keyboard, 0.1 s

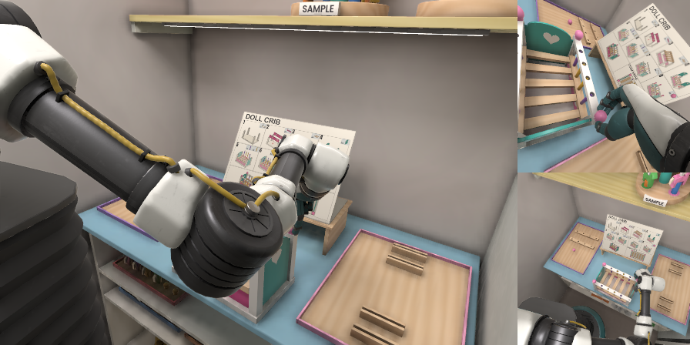R 97 423 659, 0 100 -1, -23 1 97, 18, tips 15 31 124, 24 64 126, 6 64 126, -10 40 63, -21 39 57. Base. Camera 601, 1 40 92, 100 -3 0

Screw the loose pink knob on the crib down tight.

> a1 e8 x14 ring 0 0 -1 little 0 0 -2
